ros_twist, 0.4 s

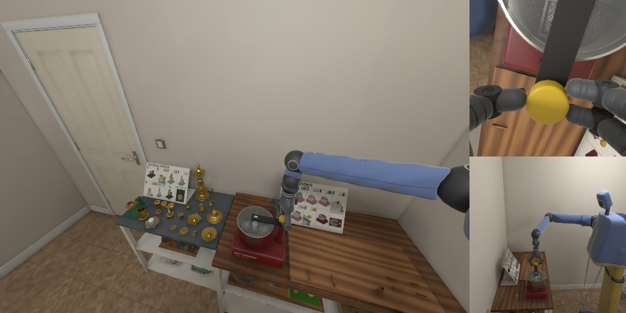R 738 -20 1067, -1 0 -100, 95 31 -1, 39, tips 0 -33 159, 15 28 160, -15 30 160. Base. Camera 144 26 1761, 82 30 -50, 34 -94 0

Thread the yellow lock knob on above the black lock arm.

twist: {linear: {x: 0.002, y: -0.002, z: 0.001}, angular: {x: 0.03, y: 0.00, z: 1.78}}
gripper: {position: 0.044}
thumb: {thumb_x: 0.000, thumb_y: -0.002, thumb_z: -0.002}
index: {index_x: 0.000, index_y: 0.006, index_z: 0.000}
middle: {middle_x: 0.000, middle_y: 0.001, middle_z: 0.000}
cmd_vel: {linear: {x: 0.000, y: 0.000}, angular: {z: 0.000}}
